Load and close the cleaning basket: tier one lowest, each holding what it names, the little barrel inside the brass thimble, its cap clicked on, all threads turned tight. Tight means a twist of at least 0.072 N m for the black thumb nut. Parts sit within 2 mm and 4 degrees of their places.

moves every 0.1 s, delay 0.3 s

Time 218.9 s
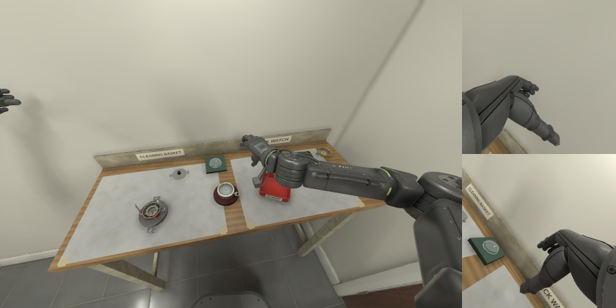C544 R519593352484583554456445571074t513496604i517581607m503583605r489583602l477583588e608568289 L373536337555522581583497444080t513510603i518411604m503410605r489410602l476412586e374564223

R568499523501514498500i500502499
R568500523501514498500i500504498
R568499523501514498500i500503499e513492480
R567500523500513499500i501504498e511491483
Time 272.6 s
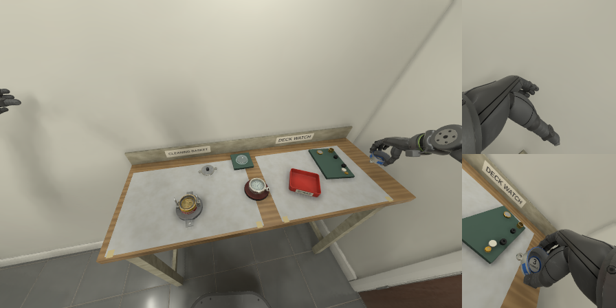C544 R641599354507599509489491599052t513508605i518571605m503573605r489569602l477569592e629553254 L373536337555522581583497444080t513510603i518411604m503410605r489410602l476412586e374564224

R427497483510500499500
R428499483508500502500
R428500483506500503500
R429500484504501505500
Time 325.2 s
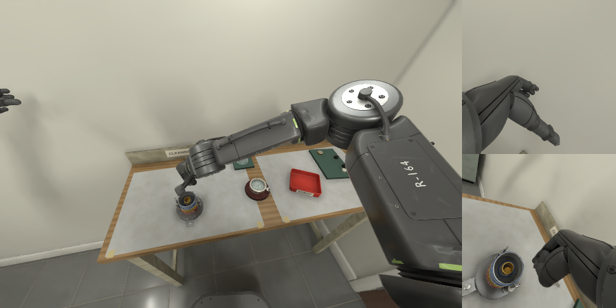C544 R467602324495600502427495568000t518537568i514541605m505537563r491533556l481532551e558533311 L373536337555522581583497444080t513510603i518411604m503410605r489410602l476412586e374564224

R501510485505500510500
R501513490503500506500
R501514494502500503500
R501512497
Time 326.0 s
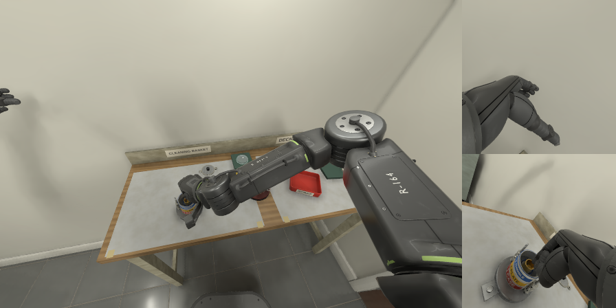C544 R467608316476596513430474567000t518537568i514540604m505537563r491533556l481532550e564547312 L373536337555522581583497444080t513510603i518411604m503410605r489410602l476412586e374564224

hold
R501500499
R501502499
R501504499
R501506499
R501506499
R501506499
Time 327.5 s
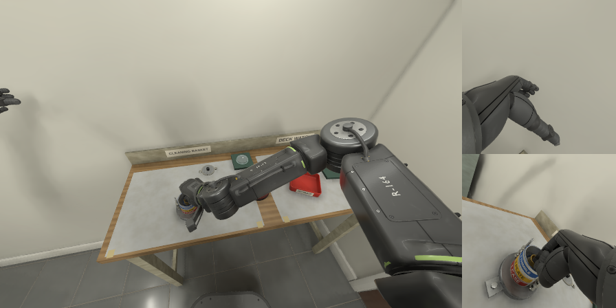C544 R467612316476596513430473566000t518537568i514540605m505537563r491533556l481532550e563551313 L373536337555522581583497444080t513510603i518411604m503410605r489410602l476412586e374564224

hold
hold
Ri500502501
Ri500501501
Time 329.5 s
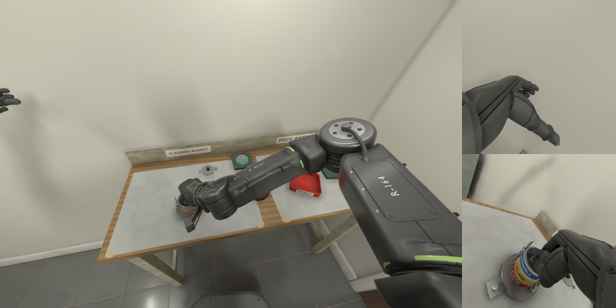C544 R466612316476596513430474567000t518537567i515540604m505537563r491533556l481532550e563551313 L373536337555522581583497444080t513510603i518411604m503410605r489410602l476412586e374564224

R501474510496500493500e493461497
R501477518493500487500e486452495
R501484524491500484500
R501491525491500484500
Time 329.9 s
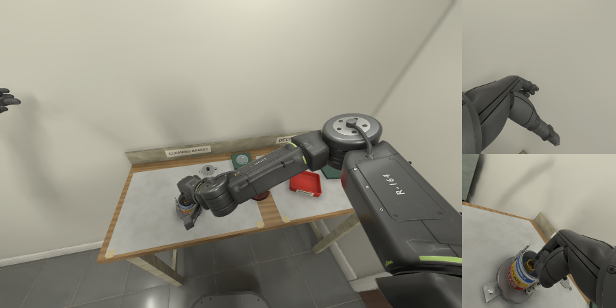C544 R466608316476596513430474567000t518537567i515540604m505537563r491533556l481532550e563548312 L373536337555522581583497444080t513510603i518411604m503410605r489410602l476412586e374564224

R502496522493500487500
R502497516495500492500
hold
hold
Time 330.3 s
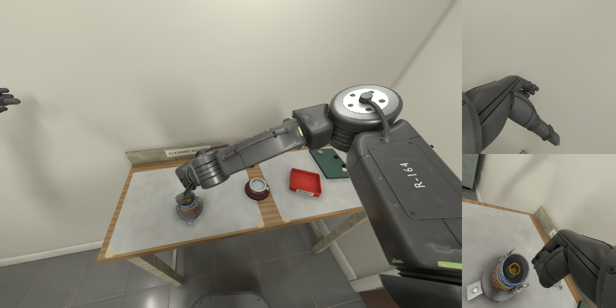C544 R467602323492600504427492568000t518537567i515539604m505537563r491533556l481532550e559534311 L373535337555522581583497445080t513510603i518411604m503410605r489410602l476412586e374564224

hold
hold
hold
hold
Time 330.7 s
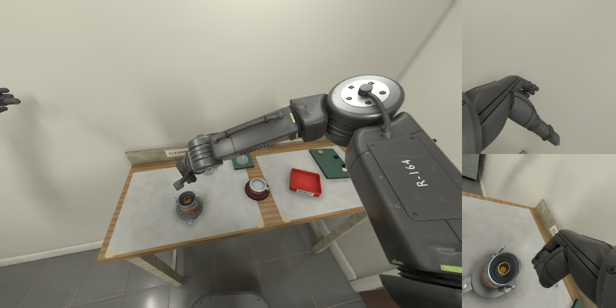C544 R467601327499600500427500568000t518537567i515539604m505537563r491533556l481532550e556531310 L373535337555522581583497444080t513510603i518411604m503410605r489410602l476412586e374564224

hold
Rt500500501i500503501
Rt499500510i498512503
Rt497488530i497530504
Rt495465536i498539501
Rt496455525i500536497l501500500
Rt497462509i500522497
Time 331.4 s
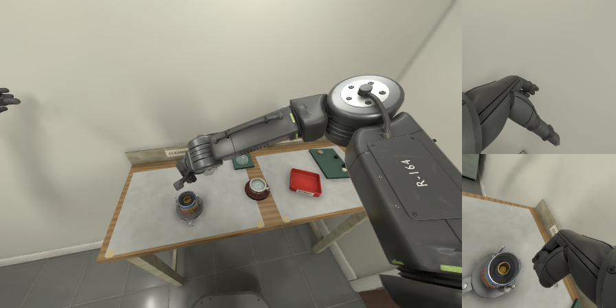C544 R467601327499600500427500568000t518537573i514545606m505537563r491533556l481532550e556531310 L373535337555522581583497444080t513510603i518411604m503410605r489410602l476412586e374564224

Rt499482500i500513497
Rt500493499i500505499
Rt500497499i500503499
hold
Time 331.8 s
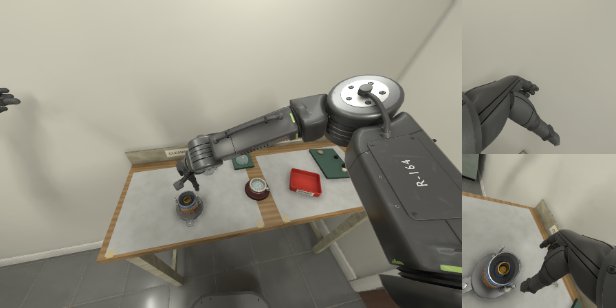C544 R467601327499600500427500568054t513494604i513585605m505537563r491533556l482532550e556531310 L373535337555522581583497444080t513510603i518411604m503410605r489410602l476412586e374564224

R503498500t500505501i500496501
R510494503502501501500t500511501i500490501
R521489507504502503500t500516501i500488501e521492497
R536483512507505505500t500513500i500487500
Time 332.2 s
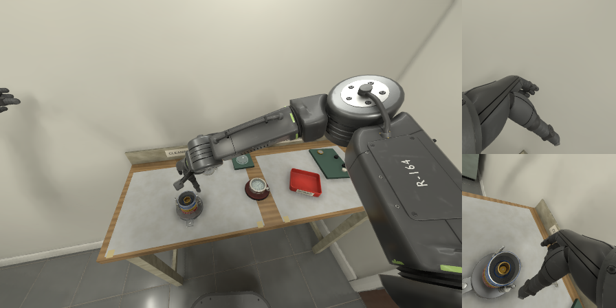C544 R467601327499600500427500568060t513490603i513589604m505537563r491533556l482532550e556531310 L373535337555522581583497444080t513510603i518411604m503410605r489410602l476412586e374564224

R549481516510507508500t500511500i500487500
R559483519513508509500t500511500i500487500
R563488521516509510500t500507500i500494500
R564493522517510509500i500495500e565521481
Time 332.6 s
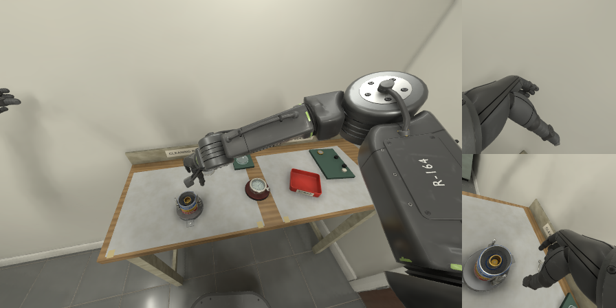C544 R475598330496600505429494570037t513506605i513574605m505537563r491533556l482532550e562529309 L373536337555522581583497444080t513510603i518411604m503410605r489410602l476412586e375564224

R564496522518511509500t500502500e562525477
R563498521519512508500t500499500i500499500e557527474
R564499521519513507500t500504499i500495499m500500499r500501499l500501499e553529471
R564500522518513505500t499500500i500499500m500500499e548527469
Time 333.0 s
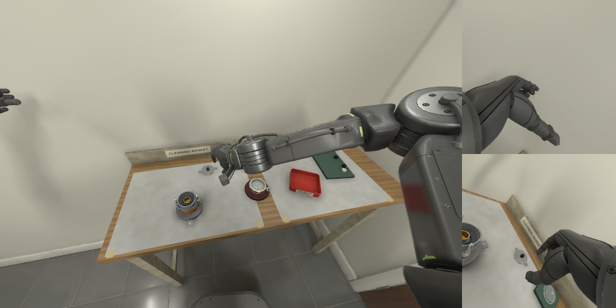C544 R494594338486596523439473574024t513514605i513564605m505537563r491533556l482532550e584533305 L373536337555522581583497444080t513510603i518411604m503410605r489410602l476412586e374564224

R565500523516513503500t500505500i500496500e543524467
R564501524512514501500t500500501i500501500m500500501e537518468
R564501524508514500500i500501500m500500501r500500501l501499501e529512470
R564500524505515499500t500499500e526506471
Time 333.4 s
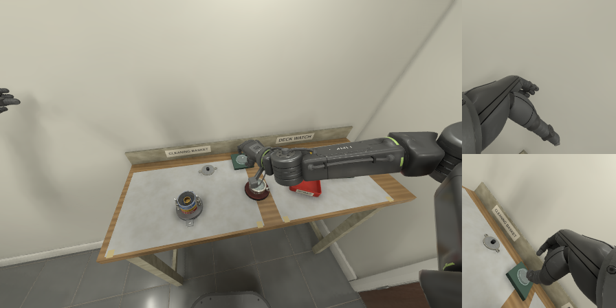C544 R515593346484588545453453574021t513516604i513561605m505537562r491534555l482533550e603542295 L373535337555522581583497444080t513510603i518411604m503410605r489410602l476412586e374564224

R564499525503515499500e522503473
R564499525502515499500e519502475
R564499525500514499500e515500478
R564499525498514499500e512498481
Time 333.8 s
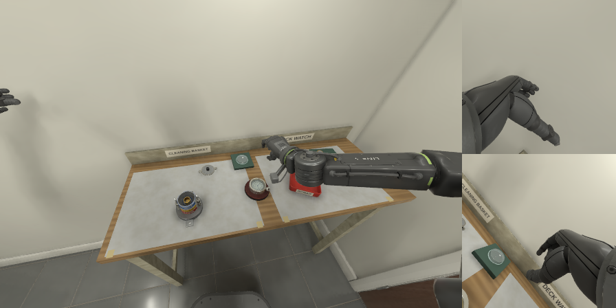C544 R537593355492583555465446576021t513516605i513562605m505537562r492534556l482532550e614547285 L373536337555522581583497444080t513510603i518411604m503410605r489410602l476412586e374564224

R563499525494514499500
R563499526490514500500
R564501527485513501500
R563503527482513503500
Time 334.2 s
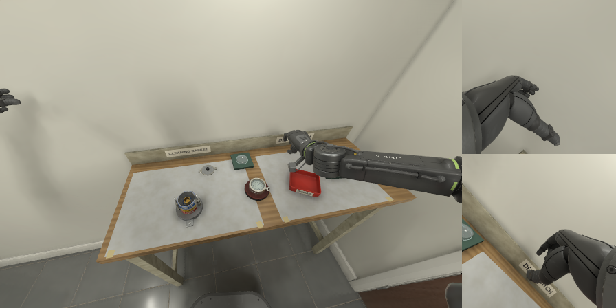C544 R558593364501583555477447581021t513516605i513562605m505537563r492534556l482532551e620547277 L373536337555522581583497444080t513510603i518411604m503410605r489410602l476412586e374564224

R563506526481512504500
R561509526480512504500
R560513526480511505500e487496520
R559519525480511505500e483502526
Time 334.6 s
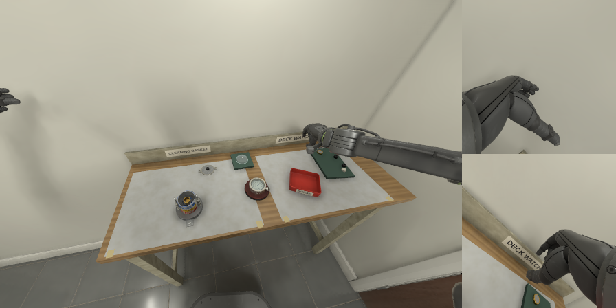C544 R580595373507592539491461592021t513516605i513562605m505537563r492534556l482532551e621544274 L373535337555522581583497444080t513510603i518411604m503410605r489410602l476412586e374564224

R556525524482510506500e480510530
R551529521484508505500
R541529518487507504500
R529525512491505503500
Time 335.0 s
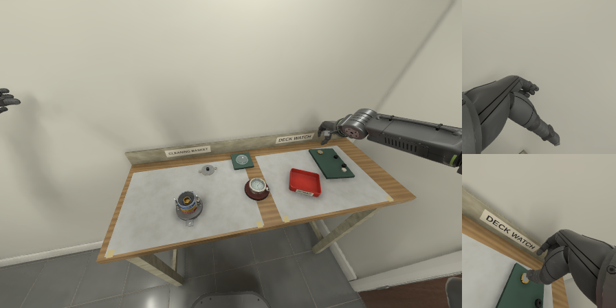C544 R600600381505599516505484599021t513516605i513562605m505537563r492534556l482532551e617542279 L373535337555522581583497445080t513510603i518411604m503410605r489410602l476412586e374564224

R517518507495503502500
R508510502
hold
R501501499
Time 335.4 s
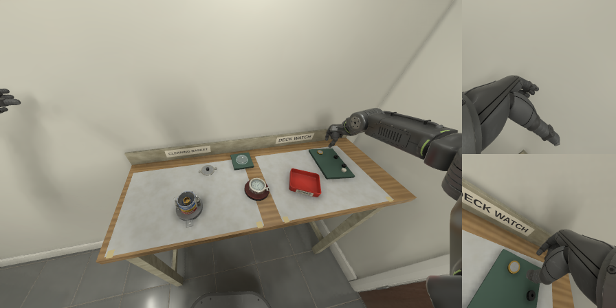C544 R613609386500600501513499599021t513516605i513562605m505537563r492534556l482532551e610548289 L373536337555522581583497445080t513510603i518411604m503410605r489410602l476412586e374564223

hold
hold
hold
hold
hold
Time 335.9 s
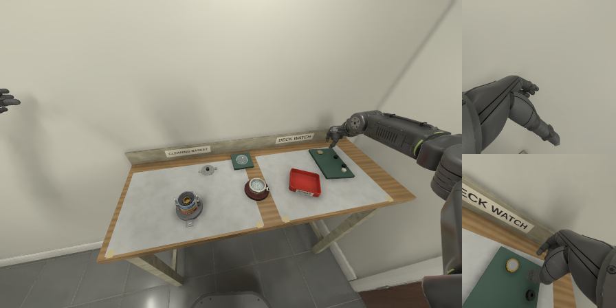C544 R614611387500600500513500599021t513516605i513562605m505537563r492534556l482532551e608550291 L373536337555522581583497444080t513510603i518411604m503410605r489410602l476412586e374564224

hold
hold
R499499498
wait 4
R499501499
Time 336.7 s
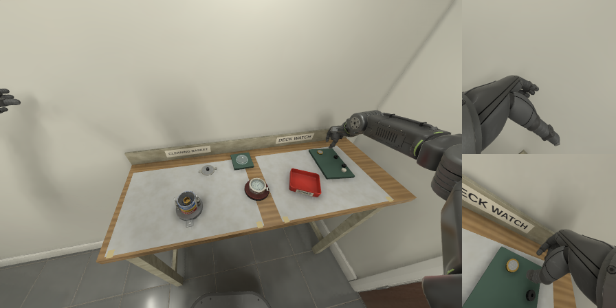C544 R614611387500600500513500599021t513516605i513562605m505537563r492534556l482532551e609550291 L373536337555522581583497444080t513510603i518411604m503410605r489410602l476412586e374564224

R497502498
R495503497
R494503497
R494503497
R494504497
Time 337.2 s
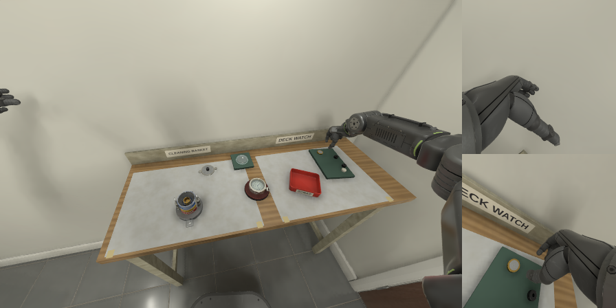C544 R613611387500600500514500599021t513516605i513562605m505537563r492534556l482532551e609550291 L373536337555522581583497444080t513510603i518411604m503410605r489410602l476412586e374564224

R494504497
R494504497
R494504498
R495504498
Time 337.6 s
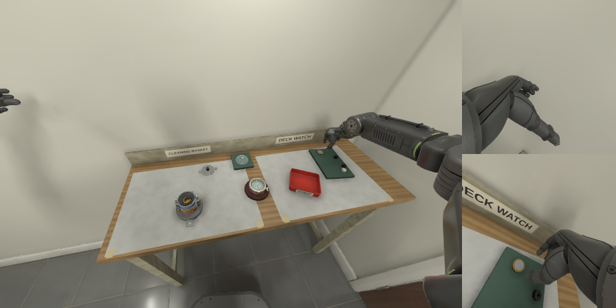C544 R611613386500600500513500599021t513516605i513562605m505537563r492534556l482532551e609550290 L373536337555522581583497444080t513510603i518411604m503410605r489410602l476412586e374564224

R495505498499500500500
R495505497
R496505498
R497506498
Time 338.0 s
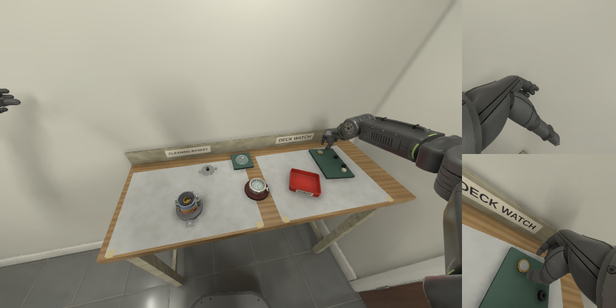C544 R610614386500600500513500599021t513516605i513562605m505537563r492534556l482532551e609550290 L373536337555522581583497444080t513510603i518411604m503410605r489410602l476412586e374564224

R498506498
R498506498
R499506498
R499506499
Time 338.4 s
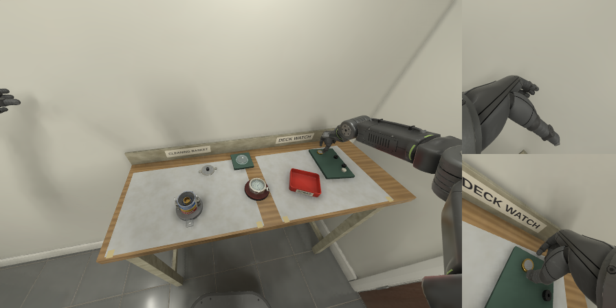C544 R608616385500600499514501599021t513516605i513562605m505537563r492534556l482532551e609550291 L373536337555522581583497444080t513510603i518411604m503410605r489410602l476412586e374564224

R500507499
R500507499500501500500
R501507499
R501507499
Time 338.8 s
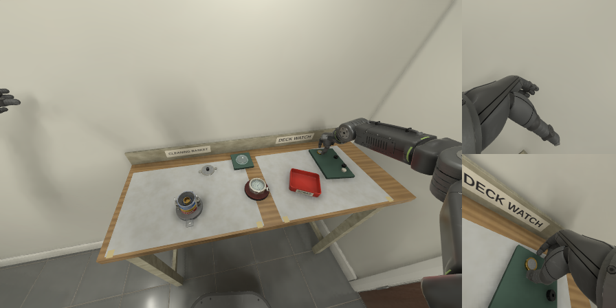C544 R608619385500600499514501599021t513516605i513562605m505537563r492534556l482532551e608551291 L373536337555522581583497444080t513510603i518411604m503410605r489410602l476412586e374564224

R500506499
R500504499
R500499499
hold
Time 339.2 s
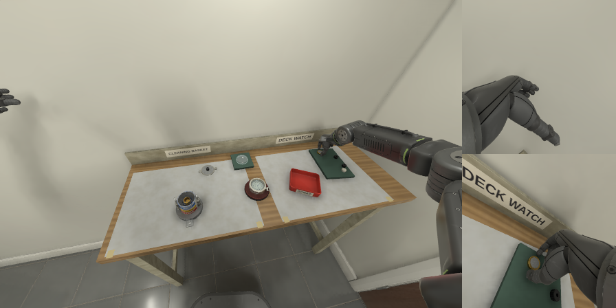C544 R608621385500600499514501599021t513516605i513562605m505537563r492534556l482532551e608552291 L373536337555522581583497444080t513510603i518411604m503410605r489410602l476412586e374564224

hold
hold
Ri500501501
hold
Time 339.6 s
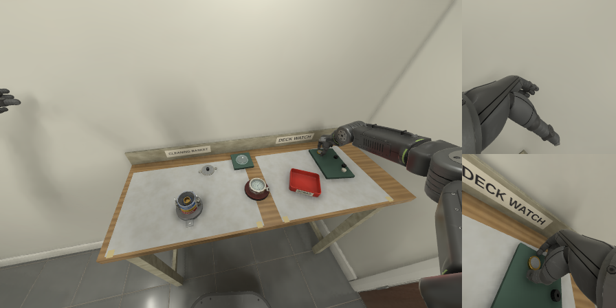C544 R608621385500600499514501599020t512516605i513562605m505537563r492534556l482532551e608553291 L373536337555522581583497444080t513510603i518411604m503410605r489410602l476412586e374564224

Rt500503500i500499500
R500499498t500505500i500494500
R501498498t500505500
R501497498t500505500i500494500
Rt500505500i500494500
Ri500494500
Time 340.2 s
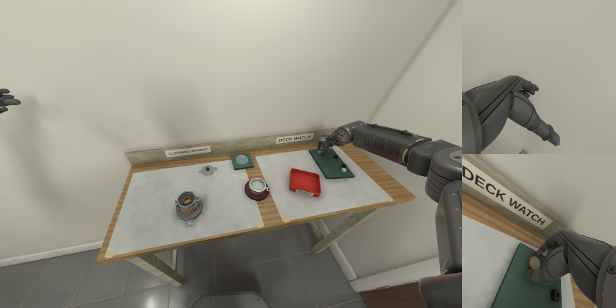C544 R608621385500600499514501599018t513518605i513561606m505537563r492534556l482532551e608553291 L373536337555522581583497444080t513510603i518411604m503410605r489410602l476412586e374564224

Rt501507498i501492498m500500499r500500499l500500499
Ri501492497m500500498r500500498l500500498
Rt501510497i502490497m500500497
Rt500508498r500500498l500500498
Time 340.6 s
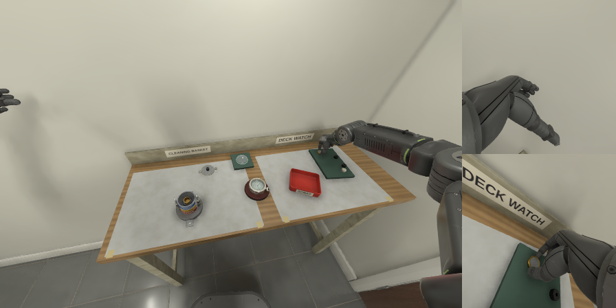C544 R608621385500600499514501599012t513522605i512556606m505537563r492534556l482532551e608552291 L373536337555522581583497444080t513510603i518411604m503410605r489410602l476412586e374564224

Rt500507499i501493499m500500498r500500498l500501498
Rt500509498i501492498m500500498r500500498
Rt500510497i501491497m500500498r500500498
Rt500511497i501490497m500500498r500501498l500501499
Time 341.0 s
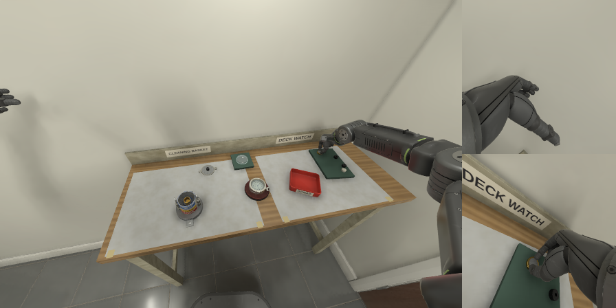C544 R608620385500600500514500599005t513526604i514550604m505537560r492534554l482532549e608552291 L373536337555522581583497444080t513510603i518411604m503410605r489410602l476412586e374564224

Rt501512496i502489496l500501498
Rt501513496i502488496m500500498r500501498
Rt501515495i502487495
R500497499t501516495i502485494
R500488499
R499474498502499499500t501518494i503483493m500500499r500500499l500500499
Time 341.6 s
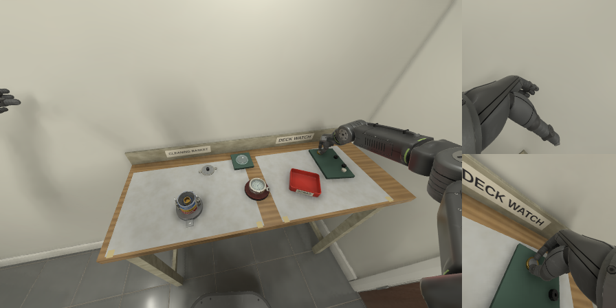C544 R608620385500600500514500599004t513526604i514550605m506537557r492535550l482534545e608552291 L373536337555522581583497444080t513510603i518411604m503410605r489410602l476412586e374564224

R495456496506497498500t502519493m500501498
R486446491510494496500t502520492i504481492r500501498
R473443484515492495500t502521492i504480491l500500499
R460451478518491494500t502522491i504479490m500500499
